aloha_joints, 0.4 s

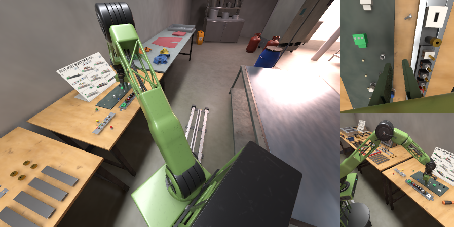R joints 10 46 89 0 45 33, 930 -156 49, 0 0 -100, -69 -73 0, 22. Torso joints 556. Base. Camera -1 141 676, 50 -46 -74, -68 -74 0
[0.177, 0.799, 1.560, -0.003, 0.783, 0.582, 0.21, 0.556, 0.000, 0.000, 0.000]

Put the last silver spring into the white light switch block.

[0.154, 0.855, 1.478, -0.003, 0.808, 0.631, 0.21, 0.556, 0.000, 0.000, 0.000]
